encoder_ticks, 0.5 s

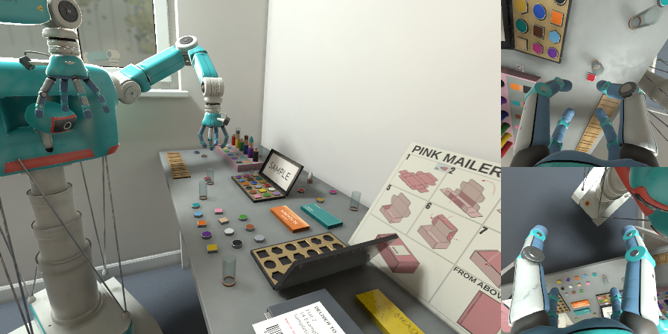R joints 111 26 -63 105 112 -96 16, 288 26 306, 0 0 -100, 0 100 0, 126, tips 0 -73 123, 72 0 123, 0 72 123, -72 0 123. L joints -17 122 4 121 -71 61 -29, 320 462 149, -1 2 -100, 55 -83 -2, 51, tips 0 32 123, 33 0 123, 0 -32 123, -32 0 123. Torso joints 387. Base. Camera 1032 -212 402, -58 74 -33, 78 63 4
3314,2338,1332,3243,3328,961,2232,126,0,-73,123,72,0,123,0,72,123,-72,0,123,1849,3432,2098,3426,1242,2746,1720,51,0,32,123,33,0,123,0,-32,123,-32,0,123,387,0,0,2048

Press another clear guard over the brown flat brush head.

3315,2338,1333,3242,3329,960,2232,126,0,-73,123,72,0,123,0,72,123,-72,0,123,1570,3581,2246,3406,1261,2554,1727,51,0,32,124,32,0,123,0,-32,123,-33,0,123,386,0,0,2048
